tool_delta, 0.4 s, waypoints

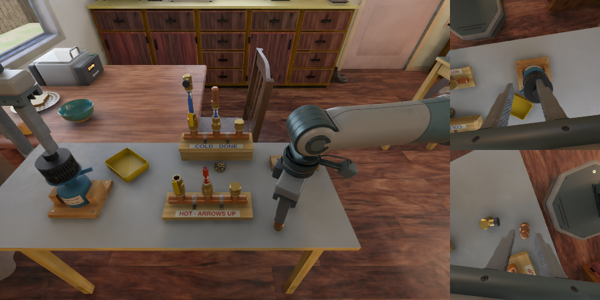R 149 498 304, 0 100 0, -51 0 -86, 40. L -409 329 358, 0 100 0, -100 0 0, 45. Base. Head 0 43. Camera 587, 0 68 73, 100 0 0

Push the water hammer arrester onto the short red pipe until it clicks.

R500500544500500500500 L500500500 B500500500
